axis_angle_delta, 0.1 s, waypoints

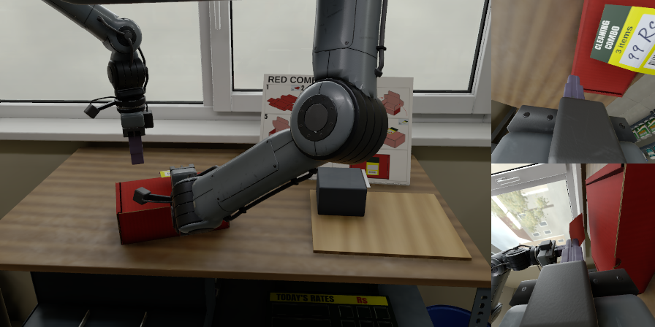R 317 -16 138, 100 2 -7, -7 0 -100, 0. L 438 71 136, 0 0 -100, -100 -2 0, 0. Base. Camera -593 51 561, 89 -21 -41, -24 -97 -1

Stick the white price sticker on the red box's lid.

right position: 0.0 -0.1 0.0; rotation: -0.22 0.33 0.92 0.3
left position: 0.0 -0.1 0.0
base: 0.0 0.0 0.0
